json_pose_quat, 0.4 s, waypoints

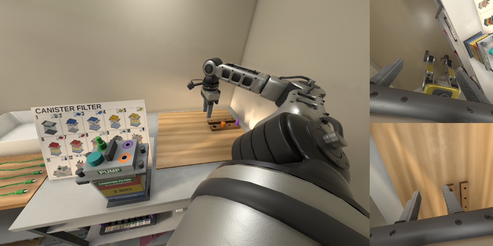R 303 -547 175, 0 1 -100, 71 -70 -1, 44. L 362 178 418, 0 0 -100, 0 -100 0, 110. Base. Head -54 38. Camera 91 -70 506, 46 -64 -61, -81 -59 0
{"right": {"position": [0.303, -0.547, 0.175], "rotation": [0.005, -0.922, -0.386, -0.001], "gripper": 0.044}, "left": {"position": [0.362, 0.178, 0.418], "rotation": [0.002, 1.000, 0.000, 0.000], "gripper": 0.110}, "base": [0.000, 0.000, 0.000], "head": [-0.943, 0.662]}

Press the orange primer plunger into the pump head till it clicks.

{"right": {"position": [0.249, -0.676, 0.089], "rotation": [0.002, -0.922, -0.387, 0.001]}, "left": {"position": [0.362, 0.178, 0.417]}, "head": [-0.942, 0.662]}
